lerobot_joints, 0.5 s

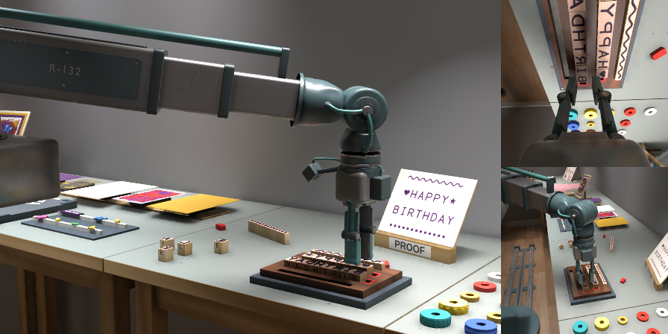R joints 48 82 84 84 0 -82 -138, 465 -462 68, 0 0 -100, 100 0 0, 26. Torso joints 695. Base. Camera -537 -1039 381, 77 61 -15, 62 -78 0
{"j1.pos": 48.1, "j2.pos": 81.7, "j3.pos": 83.7, "j4.pos": 83.7, "j5.pos": 0.1, "j6.pos": -81.7, "j7.pos": -138.2, "grip.pos": 27, "t1.pos": 695.2, "forward.pos": 0.0, "left.pos": 0.0, "turn_left.pos": 0.0}

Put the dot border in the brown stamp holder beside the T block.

{"j1.pos": 35.5, "j2.pos": 81.8, "j3.pos": 70.6, "j4.pos": 70.6, "j5.pos": -0.1, "j6.pos": -81.7, "j7.pos": -118.5, "grip.pos": 27, "t1.pos": 695.2, "forward.pos": -0.1, "left.pos": -0.1, "turn_left.pos": 0.0}
